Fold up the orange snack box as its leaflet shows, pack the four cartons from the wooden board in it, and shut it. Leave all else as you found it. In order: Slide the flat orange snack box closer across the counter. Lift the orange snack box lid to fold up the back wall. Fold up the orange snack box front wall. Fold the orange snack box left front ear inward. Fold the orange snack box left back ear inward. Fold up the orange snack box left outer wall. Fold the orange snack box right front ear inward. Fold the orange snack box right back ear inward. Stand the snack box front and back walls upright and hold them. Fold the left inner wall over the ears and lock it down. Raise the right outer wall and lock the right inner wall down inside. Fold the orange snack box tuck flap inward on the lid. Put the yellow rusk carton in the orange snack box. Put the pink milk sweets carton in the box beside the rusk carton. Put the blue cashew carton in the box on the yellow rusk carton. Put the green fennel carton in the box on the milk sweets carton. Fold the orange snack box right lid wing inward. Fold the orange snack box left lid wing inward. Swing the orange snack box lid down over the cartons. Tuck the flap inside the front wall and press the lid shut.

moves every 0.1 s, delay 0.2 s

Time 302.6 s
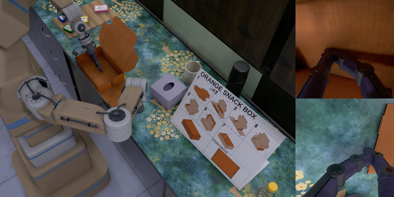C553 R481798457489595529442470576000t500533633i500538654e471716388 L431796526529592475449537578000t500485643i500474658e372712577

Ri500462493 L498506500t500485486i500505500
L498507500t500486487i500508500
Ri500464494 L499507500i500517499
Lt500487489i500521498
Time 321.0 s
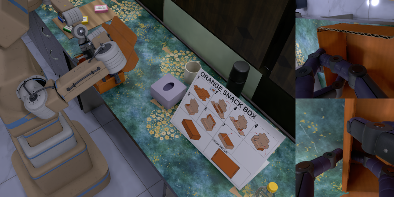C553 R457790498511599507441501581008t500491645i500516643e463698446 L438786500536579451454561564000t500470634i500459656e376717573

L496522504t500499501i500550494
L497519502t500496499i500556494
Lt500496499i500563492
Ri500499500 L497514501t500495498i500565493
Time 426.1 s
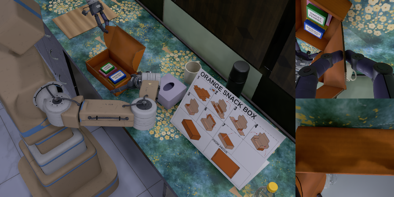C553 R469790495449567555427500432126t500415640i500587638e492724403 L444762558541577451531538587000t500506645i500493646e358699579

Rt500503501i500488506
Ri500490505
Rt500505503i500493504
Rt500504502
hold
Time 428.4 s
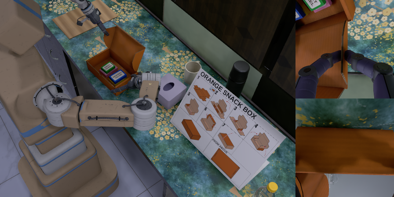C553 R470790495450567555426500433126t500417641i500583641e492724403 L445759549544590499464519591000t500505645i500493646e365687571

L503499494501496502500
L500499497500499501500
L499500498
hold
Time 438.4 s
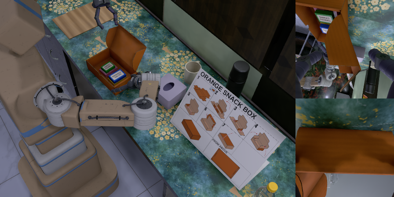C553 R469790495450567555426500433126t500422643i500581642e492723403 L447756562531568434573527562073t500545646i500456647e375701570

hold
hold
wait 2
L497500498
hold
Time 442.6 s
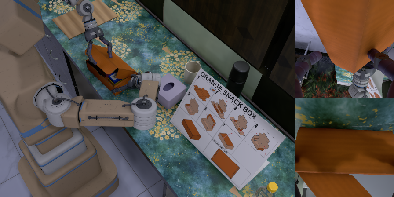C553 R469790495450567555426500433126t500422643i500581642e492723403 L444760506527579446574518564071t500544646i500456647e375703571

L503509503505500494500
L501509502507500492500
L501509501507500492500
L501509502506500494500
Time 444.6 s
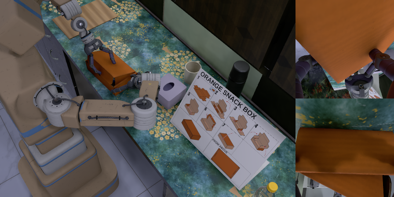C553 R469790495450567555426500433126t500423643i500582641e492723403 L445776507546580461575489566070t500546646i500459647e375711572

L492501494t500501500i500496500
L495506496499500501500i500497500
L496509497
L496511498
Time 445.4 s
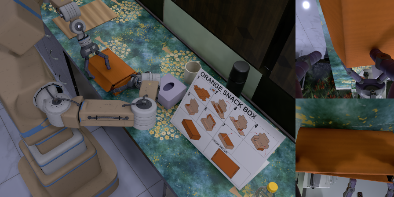C553 R469790495450567555426500433126t500423643i500582641e492723403 L439779501538581456575500566075t500547646i500456647e376713572

L498507500t500496500
Ri500474508
L498506500t500496500
hold
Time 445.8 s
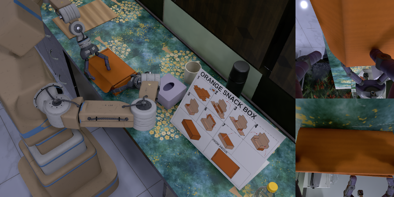C553 R469790495450567555426500433126t500422643i500582641e492724403 L439780501540580456575498566074t500547646i500456647e376713572

Lt500496501
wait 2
L496501500500500501500t500494501i500503500
L495496500501500500500t500494500i500507499
L494491501t500485499i500520498
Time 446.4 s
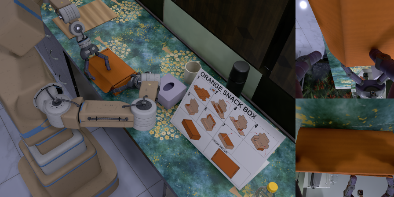C553 R469790495450567555426500433126t500422643i500581641e492724403 L439780502541580457575498566074t500546646i500456647e376713572

L495486502t500482497i500525495
L496484503500500500500t500474494i500533490
L497483503501500499500t500502501i500493502
L498483503502500498500t500511503
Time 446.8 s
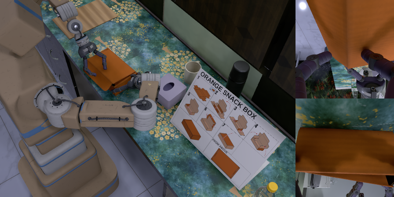C553 R469790495450567555426500433126t500422643i500582641e492724403 L438776502541581458575496566027t500526643i500482642e374710573

Rt500516505i500473509 L498484504503500496500t500517504
L499484505504500495500t500510501
L499486505504500496500t500506501
L500491503t500501500
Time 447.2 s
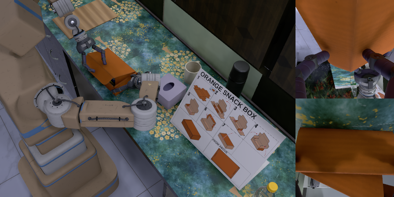C553 R469790495450567555426500433126t500422643i500581641e492724403 L437770504545580461575491566053t500537646i500467647e373706573

L500496501501500499500t500496500
L499499500t500495499
hold
L499500500500500499500
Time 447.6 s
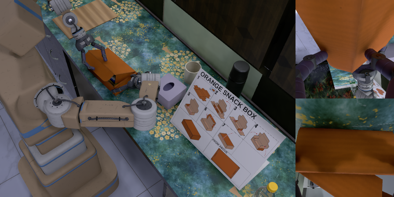C553 R469790495450567555426500433126t500423643i500581641e492724403 L438767505547580463574487565055t500537646i500466647e372703573

L499502501503500496500t500499500
L500504501506500493500
L501504502507500492500
Rt500515505i500472509 L502504503507500492500
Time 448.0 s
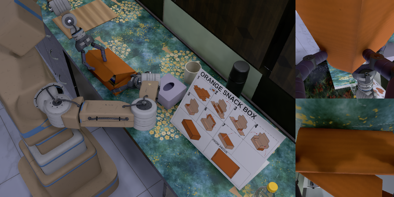C553 R469790495450567555426500433126t500423643i500581641e492724403 L438768505551579466574480565053t500535646i500465647e372704573

L503504504506499493500
L503503504504499495500
L502502503
L500500501501500499500i500502500
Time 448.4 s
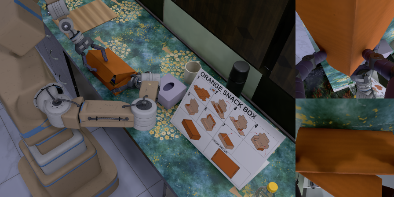C553 R469790495450567555426500433126t500422643i500581642e492724403 L440770507558577473571468563055t500535646i500464647e373705572

Li500503499
L499499500
hold
L502501503i500503500
L504503505500501500500
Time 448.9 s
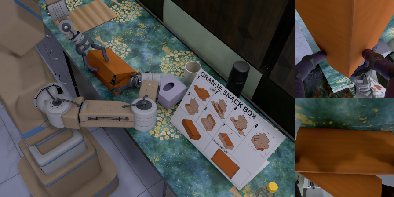C553 R469790495450567555426500433126t500422643i500581642e492724403 L440770507559576474571467563054t500535646i500464646e374705572

L506504507499501501500i500504500
L506504507
L506504506499500501500
L505504505499500501500i500505500
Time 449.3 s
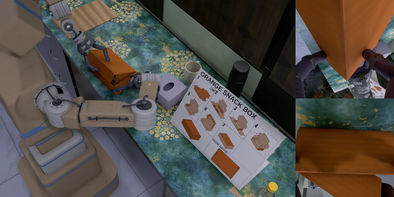C553 R469790495450567555426500433126t500422643i500580642e492724403 L442772509558577473572468562055t500535646i500464646e373707573

L504504505498500502500e499502501
L503504504i500506500e499501501
L502502503e500504501
Lt500497499i500506499e501504500
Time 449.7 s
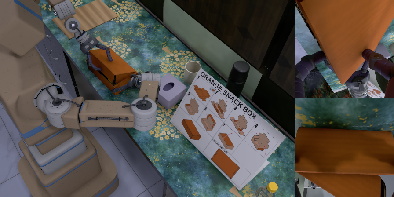C553 R470790495450567555426500433126t500421642i500580642e492724403 L444774511556578471573472563055t500535646i500463647e372709574

Lt500494499i500510498
Lt500493499i500513498
Li500512498
Lt500496500i500509499
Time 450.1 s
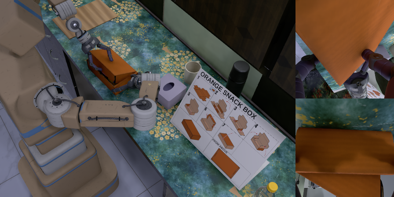C553 R470790495450567555426500433126t500421642i500580642e492724403 L445775512556578470573472563054t500534646i500463647e372709574

Rt500517506i500475508 Li500507499
L499500500t500498500i500504500
L499502500t500499500i500503500
L499503500499501501500i500502500
L498504500t500501500
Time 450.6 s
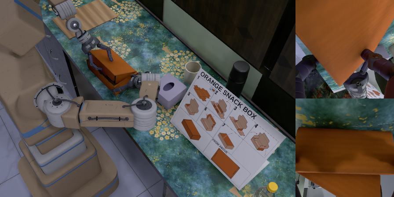C553 R470790495450567555426500433126t500421642i500580642e492724403 L445775512556578471572472563052t500533646i500465647e372709574

L498504500498501502500
L498504499498500503500t500498500i500511498
L498503499498500503500t500496500i500513498
L498503499498500503500
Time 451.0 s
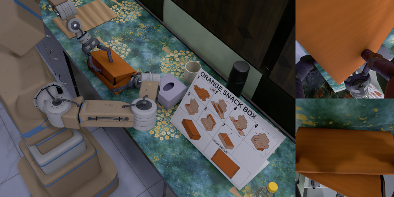C553 R470790495450567555426500433126t500421642i500580642e492724403 L445776512554578469574473562056t500534646i500461647e372711575

L497503498497500503500
L494501495495500506500t500495499i500510498
L491500493492500509500t500494499i500510498
L490499492491500511500
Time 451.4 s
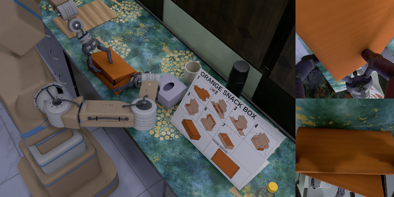C553 R470790495450567555426500433126t500421642i500580642e492724403 L444778511551579466575479563054t500535646i500463647e372712575

L490500492491500511500i500505500
L491503493493500508500t500499500i500500501
L492506495495500505500t500505501i500493502
L494508496
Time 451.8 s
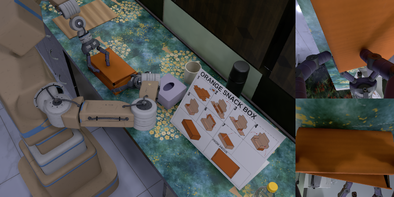C553 R469790495450567555426500433126t500421642i500580642e492724403 L441778508541581458576495565042t500531645i500472645e373712575

Rt500518506i500476507 L496506498t500504500
L498503499t500502500i500498500
hold
L499498500500500500500
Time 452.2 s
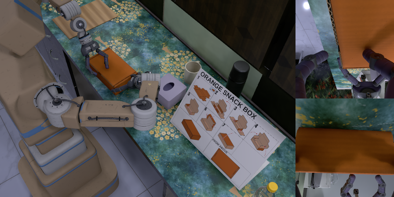C553 R469790495450567555426500433126t500421642i500580642e492724403 L439780507538581455576500565053t500536646i500466647e372715575

Lt500500501
hold
Lt500499500
hold
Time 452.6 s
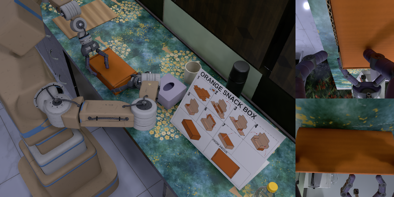C553 R469790495450567555426500433126t500422643i500581642e492724403 L439780507538581455576500565055t500537646i500465647e372715575

L498500499t500499500
L498503499t500499500
L498504499
hold
L498502499501500500500
hold
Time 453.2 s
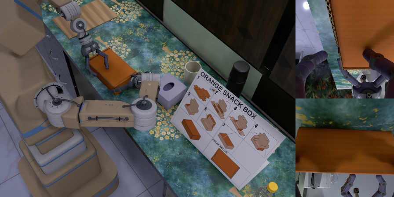C553 R469790495450567555426500433126t500422643i500581642e492724403 L439781506538581455576500565054t500536646i500465647e372715575

hold
hold
Rt500509504i500486506 L499495500t500498500
Rt500501501i500499501 L498489500
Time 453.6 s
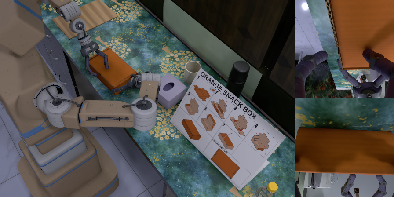C553 R469790495450567555426500433126t500422643i500581642e492724403 L439781506539581456576499565054t500536646i500465647e373715575

Rt500498499i500502499 L499479499
R500497499t500497497i500503497 L497472501499500500500t500506500i500495500
R505490493t500489492i500509494 L490468510t500518500i500483500
R511482486t500478482i500521486 L481469520t500526500i500475500
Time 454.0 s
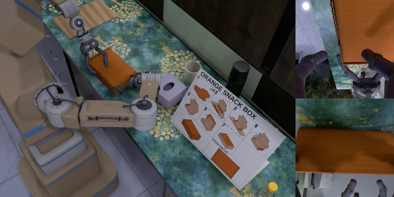C553 R469790495450567555426500433126t500419642i500583641e492724403 L439775506538581456576499565052t500535646i500465647e372712575

R516474480t500482487i500517490 L475476528
R518469476 L471483533i500488499
R507468474 L470487535
R494469472 L469491535e457497512
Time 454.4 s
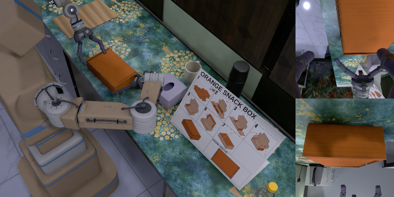C553 R476781487450567555426500433126t500400627i500602629e492718395 L429764517539581455576500565103t500561646i500441647e358706581

R487469471 L469493534
R486469471 L470494534
R487473475 L474496529
R490479481 L480497523
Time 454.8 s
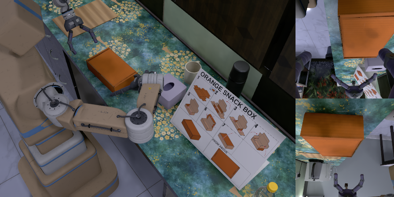C553 R473768475451567556426501433126t500399626i500603629e488714382 L417761532539580455576500565105t500561646i500439647e339706586

R495488489 L489498513
hold
R499499500 L499499500
L499499499
